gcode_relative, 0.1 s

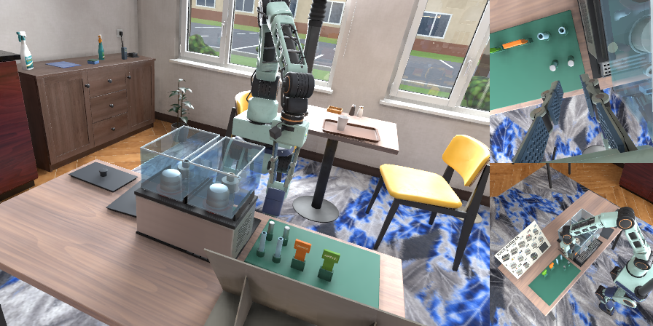R 483 222 243, 0 -1 -100, 0 -100 1, 32. Base. Camera 1327 389 691, -85 -29 -44, -37 92 11

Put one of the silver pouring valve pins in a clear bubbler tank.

G91 G1 X0.1 Y-0.5 Z-20.6 A0.0 B0.0 C0.0 S31.9
